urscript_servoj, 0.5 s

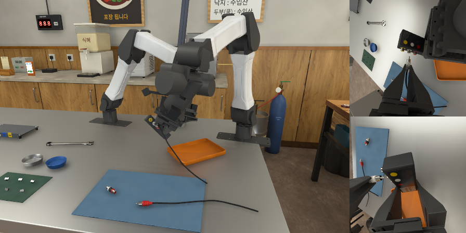R joints 75 34 77 68 116 -46, 265 49 80, 43 -10 -90, -79 -53 -32, 39. L joints 24 11 99 56 58 46, 322 56 131, -4 -56 -83, -33 79 -52, 10. Camera 937 318 378, -90 -31 -32, -32 95 -1
servoj([1.3005, 0.5898, 1.3453, 1.1886, 2.0297, -0.8111]) # right
rq_move(122) # right
servoj([0.4153, 0.1970, 1.7305, 0.9849, 1.0126, 0.8039]) # left
rq_move(220) # left

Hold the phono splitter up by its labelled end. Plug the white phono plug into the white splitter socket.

rq_move(156) # right
servoj([0.4270, 0.1922, 1.7370, 0.9789, 1.0207, 0.8134]) # left
rq_move(254) # left
